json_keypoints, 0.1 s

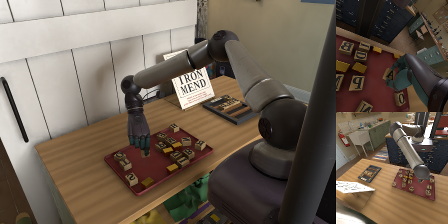R 488 123 63, 1 0 -100, -92 39 0, 18, tips 15 24 124, 15 70 125, 7 43 66, -10 41 58, -21 41 53. Base. Camera -162 501 636, 70 -52 -49, -62 -79 -3
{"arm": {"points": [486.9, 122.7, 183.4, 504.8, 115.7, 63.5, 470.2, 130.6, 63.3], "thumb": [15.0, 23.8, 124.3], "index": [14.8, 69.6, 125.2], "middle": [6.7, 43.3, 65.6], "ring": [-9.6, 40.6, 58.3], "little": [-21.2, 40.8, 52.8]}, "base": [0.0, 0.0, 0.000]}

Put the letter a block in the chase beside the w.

{"arm": {"points": [488.0, 116.5, 185.6, 498.8, 112.1, 65.6, 478.3, 121.8, 65.6], "thumb": [16.2, 37.0, 121.5], "index": [16.9, 56.2, 122.1], "middle": [6.7, 43.2, 64.6], "ring": [-10.1, 41.4, 56.6], "little": [-21.2, 41.3, 51.5]}, "base": [-0.1, -0.1, 0.000]}
